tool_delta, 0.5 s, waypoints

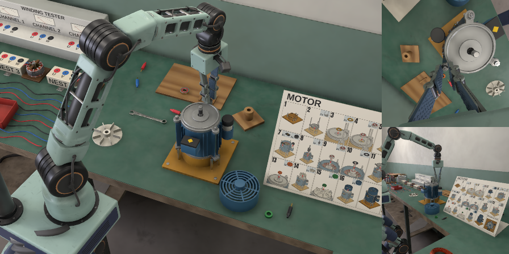R 31 1153 1223, 0 100 0, -69 0 -73, 16. Camera 1358, -2 73 69, 100 2 0

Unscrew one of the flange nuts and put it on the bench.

R499500501500500571484
